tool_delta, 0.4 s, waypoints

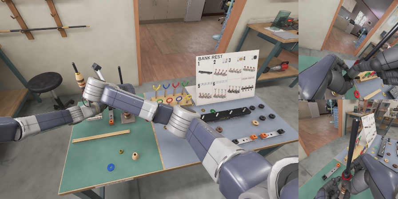R -124 461 486, -23 87 44, 89 0 46, 13, tips 14 28 123, 16 67 126, 6 45 62, -10 43 56, -22 42 50. L -129 518 486, 92 37 9, 10 -1 -99, 11, tips 14 -29 123, 15 -67 126, 6 -45 62, -10 -43 56, -22 -42 51. Base. Head -12 45. Camera 646, 0 71 70, 100 0 0

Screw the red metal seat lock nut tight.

R501500499499500501505t500496500i500504500m500500500r500499501l500500500 L499498500501500500489t507464484i509543477m500500500r499500500l500500499 B500500500
